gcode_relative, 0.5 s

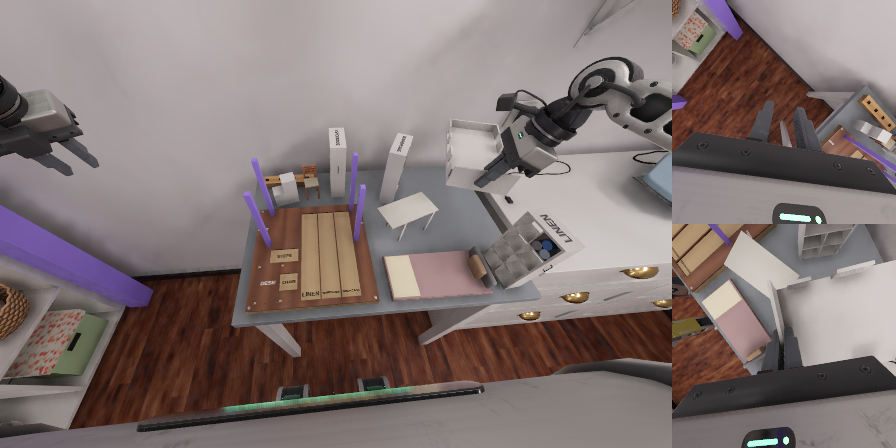R 457 -358 205, 12 31 -94, 93 -37 0, 4. L 486 432 280, 29 17 -94, 50 -87 0, 29. Base. Head -5 53. Camera 114 -7 540, 60 -5 -80, -9 -100 0

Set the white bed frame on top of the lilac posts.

T1 G91 G1 X-5.8 Y93.7 Z63.6 A0.2 B-0.1 C-13.0 S0.3
